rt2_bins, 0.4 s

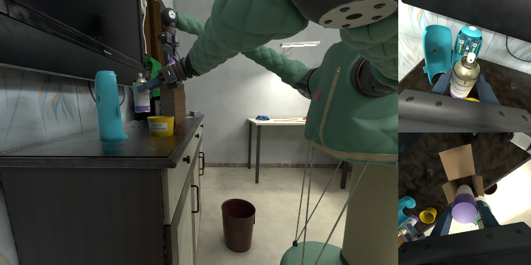R 842 -226 1308, -1 0 -100, -40 -92 0, 53. L 848 171 1123, 90 13 -41, 14 -99 0, 51. Base. Camera 598 786 1077, 9 -98 -17, -100 -9 -2

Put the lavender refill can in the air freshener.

0 128 128 120 128 128 128 155 128 129 128 128 128 128 159 128 128 128
